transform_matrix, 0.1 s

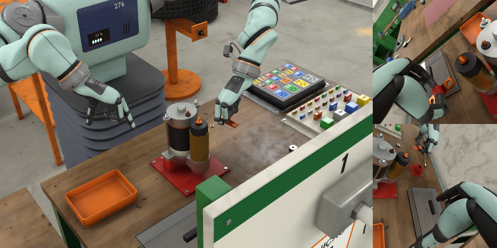R 455 -213 260, 0 0 -100, 76 65 0, 60, tips 13 -11 103, 13 88 104, 5 37 63. L 544 38 195, 0 0 -100, -26 97 0, 6, tips 15 -25 90, 15 -51 92, 6 -38 53. Base. Camera 1133 -520 795, -64 48 -60, 62 79 -3
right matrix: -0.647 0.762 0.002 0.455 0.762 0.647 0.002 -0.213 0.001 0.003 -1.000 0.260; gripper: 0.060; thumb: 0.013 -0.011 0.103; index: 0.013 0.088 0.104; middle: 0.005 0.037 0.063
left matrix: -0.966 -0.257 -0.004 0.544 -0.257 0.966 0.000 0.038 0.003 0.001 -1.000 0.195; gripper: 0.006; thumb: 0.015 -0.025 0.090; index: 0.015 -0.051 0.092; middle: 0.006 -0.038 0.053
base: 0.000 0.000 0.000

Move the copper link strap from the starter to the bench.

right matrix: -0.647 0.762 0.001 0.454 0.762 0.647 0.002 -0.213 0.001 0.002 -1.000 0.260; thumb: 0.013 -0.010 0.103; index: 0.013 0.089 0.104; middle: 0.005 0.037 0.062
left matrix: -0.952 -0.307 0.003 0.559 -0.307 0.952 -0.003 0.045 -0.002 -0.004 -1.000 0.149; gripper: 0.000; thumb: 0.016 -0.030 0.089; index: 0.016 -0.044 0.088
